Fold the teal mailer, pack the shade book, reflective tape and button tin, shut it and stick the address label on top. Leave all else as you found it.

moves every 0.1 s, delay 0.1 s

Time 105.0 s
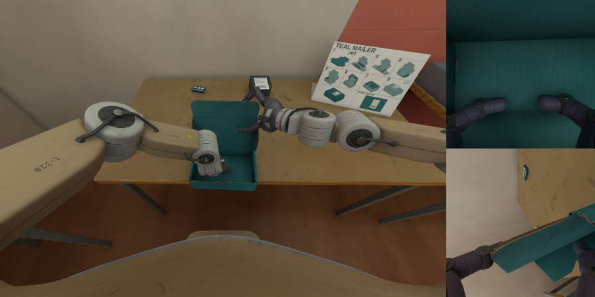C555 R513591352437535570499589455085t500478630i500579644e611561286 L489660332503592538600499495034t500527626i500477625e444562301 E500555

R496505482533500501500
R498507479532501500500
R498511478531502499500i500498501
R498515481529502499500i500496502
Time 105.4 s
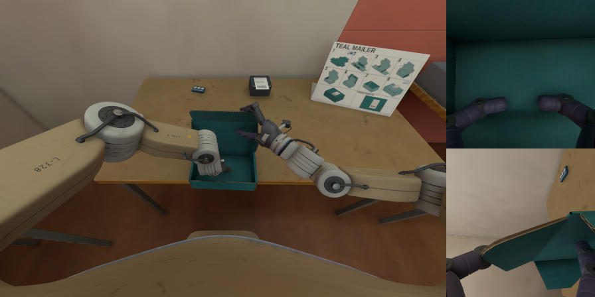C555 R511592346436502576500600497089t500476631i500581643e608579278 L489660332503592538600499495034t500527626i500477625e444562301 E500555

R498519484526501500500i500495502
R498521485522501500500i500496502
R498522487509501500500i500499501
R498522489495501500500
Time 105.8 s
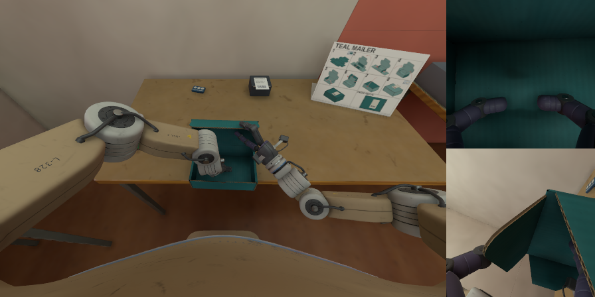C555 R511599339437476573501595532082t500475631i500573647e601591271 L489660332503592538600498495034t500527626i500477625e444562302 E500555

R499522492483500501500t500504499i500507496e505498496
R500521494475500501500t500504498i500510494e512492500
R501521499469500501500i500507497e515486504
R501520504467500501500i500501500e516482509
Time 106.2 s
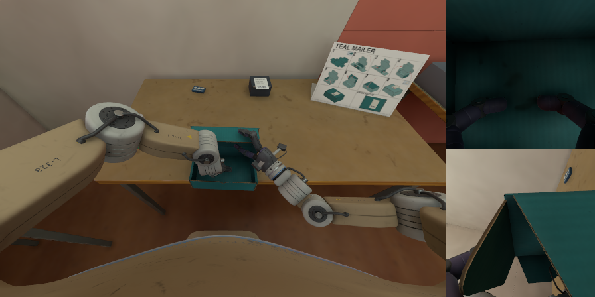C555 R510607336437494577499600507096t500469633i500581643e602591270 L489661332503592538600499496034t500527626i500477625e444562302 E500555

R502518509466499500500i500497502
R503515509465499500500i500496502
R504502498465500500500
R504483487466500501500
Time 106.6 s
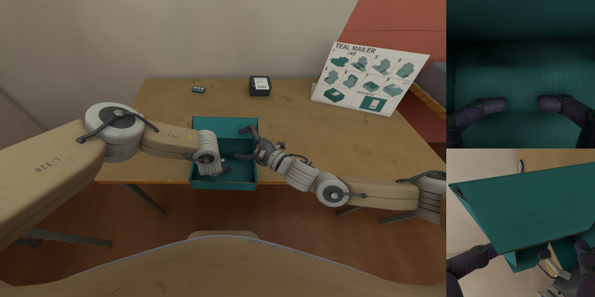C555 R511613339436524573497594467092t500472632i500581644e608582275 L489661332503592538600499495034t500527626i500477625e444562301 E500555

R508469484468499501500
R513463489469499500500
R516462495471500499500
R516464499475500499500
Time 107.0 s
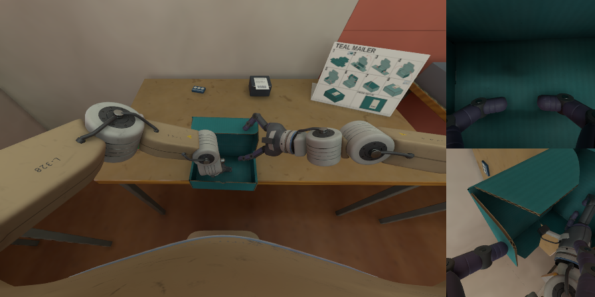C555 R513603334434550556495571430086t500477630i500580644e615561283 L489661332503593538600499495034t500527626i500477625e444562301 E500555

R511478500484500498500
R505490499
hold
hold
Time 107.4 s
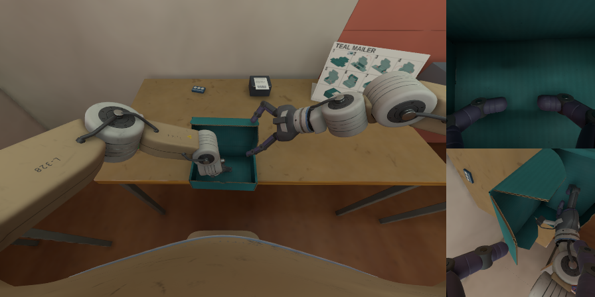C555 R518594333435563543496553415085t500477630i500579644e616547287 L489661332503592538600499495034t500527626i500477625e444562301 E500555

R499499499500500500500
hold
R508499497500500495500 Li500494505
R524499493500499487500e504479498
R539501488500499480500e507471496
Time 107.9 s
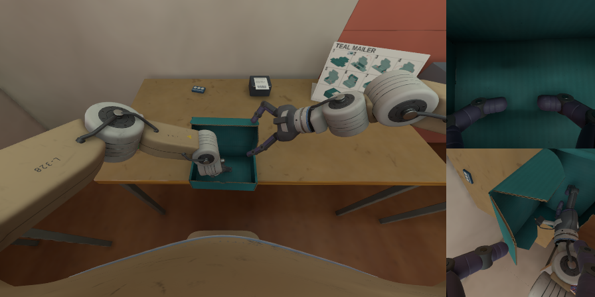C555 R519594333435563542496553415085t500477630i500579644e616546286 L489661332503592538600499495034t500527626i500477625e444562301 E500555

R548503486500499475500
R549510489501496475500 L498508498500500499500t500503505i500493506
R545521493503492477500 L503503498501499494500t500504506i500491507
R542532496506488479500 L508497499502498490500t500505507i500490508
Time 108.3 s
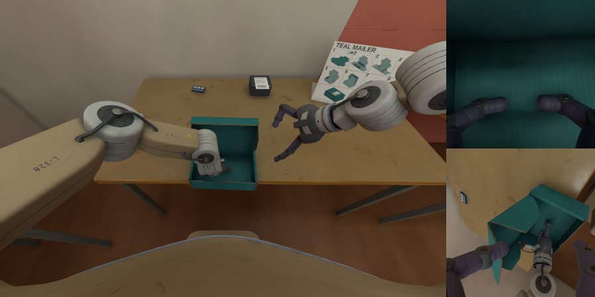C555 R538596328457580542515552416085t500477630i500579644e619535284 L489660332504592538600498495034t500527626i500477625e443561302 E500555

R539537498507486482500 L512493500503498487500t500505505i500490508
R536537499507486484500 L513491502504498486500i500492507
R532535498507487486500 L514490504505497486500t500499498
R521524498505491490500 L512492510507497489500i500497503
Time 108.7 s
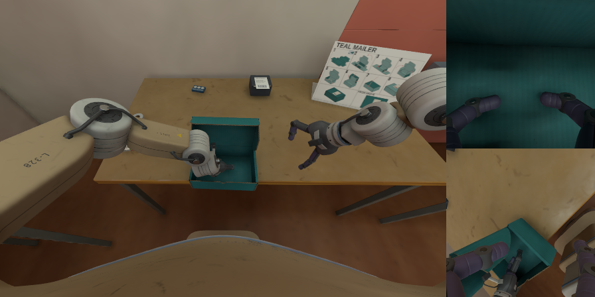C555 R554608327470585542541552425085t500477630i500579644e625541277 L493657332515590541599485498047t500532633i500468631e437561302 E500555

R510510498 L509496519511497494500i500500501
L507499526514497498500i500504498
L506500528515497500500i500506497
R499499499 L505500527512497500500i500505497
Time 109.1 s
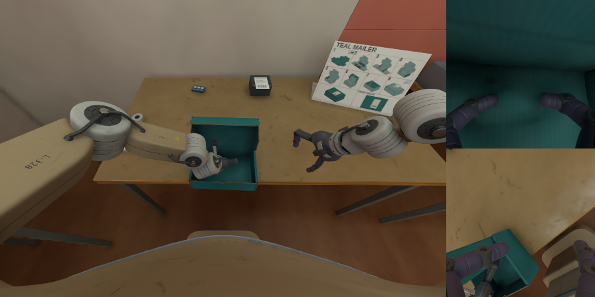C555 R562617327475586544554550432085t500477630i500579644e627544274 L498655338523583552597474499049t500530630i500465634e437563302 E500555

L503499526i500503498
L501499525e507506495
L500498526501500500500e505507495
L499498525
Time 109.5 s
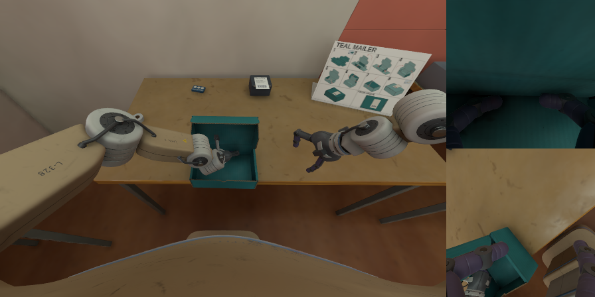C555 R561617327475586544554550432085t500477630i500579644e627544274 L500656351521575562597474499044t500530630i500470631e441566300 E500555

L501498525
L501498525e514508492
L501499525e517511489
L499497521e517509490
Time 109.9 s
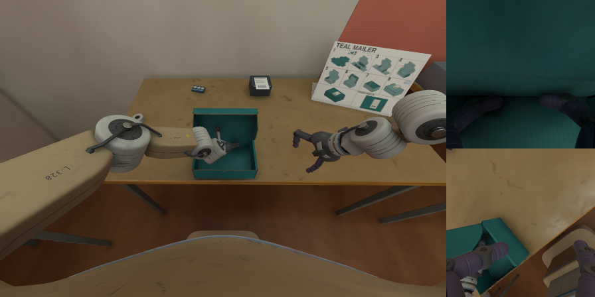C555 R561617327475586544554550432085t500477630i500579644e627544274 L500656362520575563597475499044t500530630i500471631e446568297 E500555

L498494515e514503493
L496490503
L494486490
L491480478500500499500
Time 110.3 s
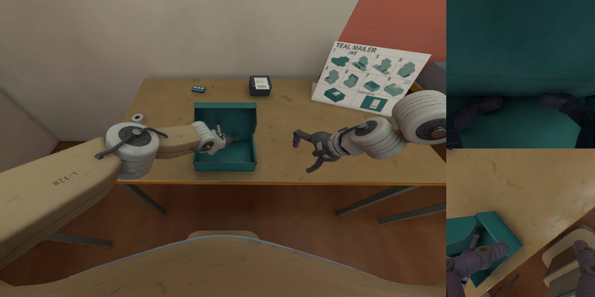C555 R561618327475586544554550432085t500477630i500579644e626544274 L500655369520575563597475499044t500530630i500471631e449569296 E500555

L489473471499500498500
L488467466497501497500
L487464463496501497500
L487464463496501497500
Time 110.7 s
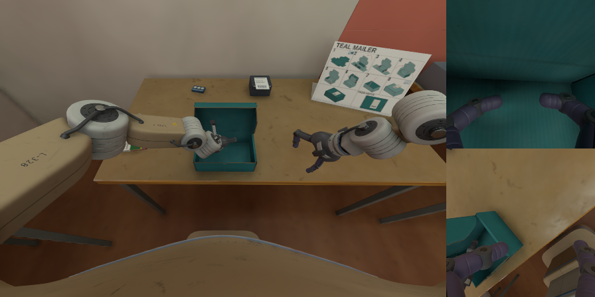C555 R561618327475586544554550432085t500477630i500579644e627544274 L497646360522575562596473499044t500531630i500471631e434560303 E500555

L488466466497501497500
L492476476498501497500
L495488487
L498496496
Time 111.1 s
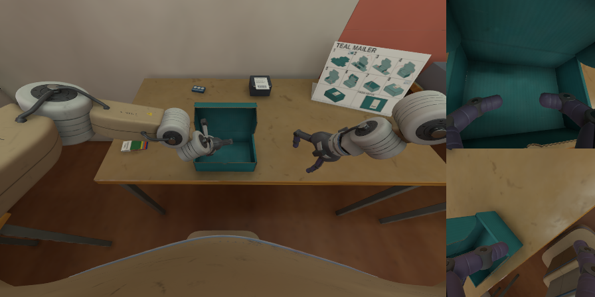C555 R562618327475586544554550432085t500477630i500579644e627544274 L492632345527576559595468498044t500531630i500471631e422553305 E500555

hold
hold
hold
hold
R498497498 L498499497
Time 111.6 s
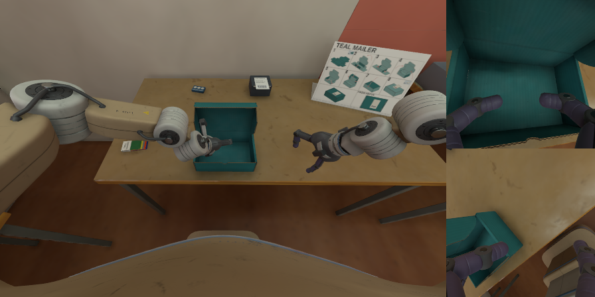C555 R562618327475586544554550432085t500477630i500579644e627544274 L492631345527577558595468499044t500531630i500471631e421553305 E500555

hold
L498499498
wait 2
Lt500501501i500499501
Lt500509509i500490509
